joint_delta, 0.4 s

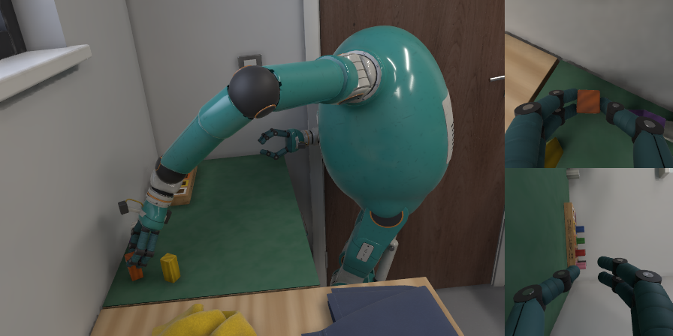R joints -12 11 -23 121 73 -20 -69, 367 -29 888, 75 66 2, -1 -1 100, 23, tips 0 -20 146, 12 19 147, -12 20 147. L joints 74 96 -101 97 -126 43 4, 439 619 857, 36 42 -84, 76 -65 0, 23, tips 0 20 145, 12 -21 146, -12 -20 146. Torso joints 483. Base. Camera -184 1209 1415, 40 -82 -41, -91 -40 -10

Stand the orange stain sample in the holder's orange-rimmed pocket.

R500500500500501500500501t500499501i500500500m500500500 L533543524530548540441485t500488496i500509497m500510496 B500500500
